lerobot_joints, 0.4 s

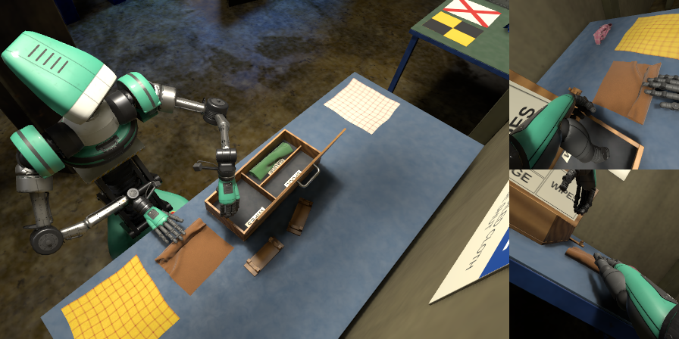R joints 52 34 -97 118 -32 -81 103, 429 8 793, 54 15 -83, 84 1 55, 28, tips 56 104 74, 26 140 101, 4 153 102, -17 145 97, -40 123 85. L joints 68 47 -49 96 75 -81 10, 545 177 959, -22 -3 -97, -84 52 17, 70, tips 15 -4 125, 21 -89 125, 4 -89 126, -13 -90 121, -28 -91 108. Torso joints 237. Base. Camera 1047 -174 2069, -39 41 -82, 70 71 2
{"right_j1.pos": 51.6, "right_j2.pos": 33.8, "right_j3.pos": -97.5, "right_j4.pos": 118.5, "right_j5.pos": -31.5, "right_j6.pos": -81.2, "right_j7.pos": 103.4, "right_grip.pos": 29, "right_thumb_x.pos": 55.8, "right_thumb_y.pos": 103.5, "right_thumb_z.pos": 74.4, "right_index_x.pos": 26.3, "right_index_y.pos": 140.4, "right_index_z.pos": 100.9, "right_middle_x.pos": 4.1, "right_middle_y.pos": 153.0, "right_middle_z.pos": 102.0, "right_ring_x.pos": -17.5, "right_ring_y.pos": 145.2, "right_ring_z.pos": 97.3, "right_little_x.pos": -40.3, "right_little_y.pos": 123.0, "right_little_z.pos": 84.9, "left_j1.pos": 68.1, "left_j2.pos": 47.5, "left_j3.pos": -48.9, "left_j4.pos": 95.8, "left_j5.pos": 75.1, "left_j6.pos": -81.4, "left_j7.pos": 10.2, "left_grip.pos": 73, "left_thumb_x.pos": 14.6, "left_thumb_y.pos": -3.8, "left_thumb_z.pos": 124.7, "left_index_x.pos": 21.1, "left_index_y.pos": -89.1, "left_index_z.pos": 125.4, "left_middle_x.pos": 4.4, "left_middle_y.pos": -89.1, "left_middle_z.pos": 125.6, "left_ring_x.pos": -12.7, "left_ring_y.pos": -89.9, "left_ring_z.pos": 121.5, "left_little_x.pos": -27.5, "left_little_y.pos": -91.0, "left_little_z.pos": 108.0, "t1.pos": 236.6, "forward.pos": 0.0, "left.pos": 0.0, "turn_left.pos": 0.0}

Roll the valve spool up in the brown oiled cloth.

{"right_j1.pos": 51.1, "right_j2.pos": 33.6, "right_j3.pos": -97.7, "right_j4.pos": 117.5, "right_j5.pos": -32.2, "right_j6.pos": -80.7, "right_j7.pos": 104.0, "right_grip.pos": 30, "right_thumb_x.pos": 55.8, "right_thumb_y.pos": 103.5, "right_thumb_z.pos": 74.4, "right_index_x.pos": 26.7, "right_index_y.pos": 143.8, "right_index_z.pos": 96.4, "right_middle_x.pos": 4.1, "right_middle_y.pos": 153.0, "right_middle_z.pos": 102.0, "right_ring_x.pos": -17.4, "right_ring_y.pos": 144.6, "right_ring_z.pos": 98.1, "right_little_x.pos": -40.4, "right_little_y.pos": 123.1, "right_little_z.pos": 84.8, "left_j1.pos": 68.1, "left_j2.pos": 47.5, "left_j3.pos": -48.9, "left_j4.pos": 95.8, "left_j5.pos": 75.1, "left_j6.pos": -81.4, "left_j7.pos": 10.2, "left_grip.pos": 73, "left_thumb_x.pos": 14.6, "left_thumb_y.pos": -3.9, "left_thumb_z.pos": 124.7, "left_index_x.pos": 21.1, "left_index_y.pos": -89.3, "left_index_z.pos": 125.3, "left_middle_x.pos": 4.4, "left_middle_y.pos": -89.4, "left_middle_z.pos": 125.6, "left_ring_x.pos": -12.7, "left_ring_y.pos": -90.1, "left_ring_z.pos": 121.5, "left_little_x.pos": -27.6, "left_little_y.pos": -91.1, "left_little_z.pos": 108.2, "t1.pos": 236.6, "forward.pos": 0.0, "left.pos": -0.1, "turn_left.pos": 0.0}
